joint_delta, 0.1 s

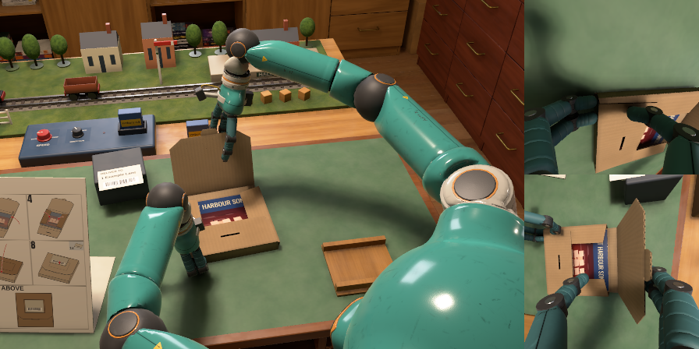R joints 96 63 -54 58 -84 91 -122, 648 -317 148, 10 26 -96, 76 -65 -10, 75, tips 0 -42 151, 12 51 151, -12 49 151. L joints 99 23 -69 65 -98 69 21, 572 -108 15, 8 -33 -94, 75 -60 27, 36, tips 0 27 127, 12 -26 130, -12 -26 130. Torso joints 413. Base. Camera 7 483 920, 42 -64 -65, -83 -55 0

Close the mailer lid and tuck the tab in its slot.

R534461482438477515488483t500512499i500489501m500490501 L497494498488503500493485t500499501i500502500m500503499 B500500500
